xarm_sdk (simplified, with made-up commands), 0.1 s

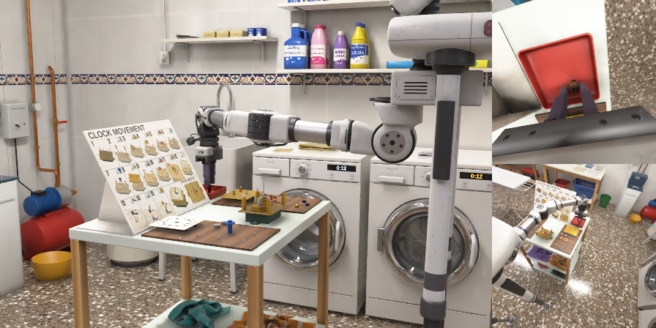R 883 -242 44, 0 0 -100, -3 -100 0, 24. Base. Camera 53 1456 403, 37 -91 -16, -93 -38 0
arm.set_servo_cartesian([883.4, -242.1, 43.8, 180.0, 0.1, -1.9])
arm.set_gripper_position(186)
base.move(0.0, 0.0, 0.0)

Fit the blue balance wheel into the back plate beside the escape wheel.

arm.set_servo_cartesian([874.0, -242.7, 68.8, 179.9, 0.1, -1.9])
base.move(0.0, -0.2, 0.0)
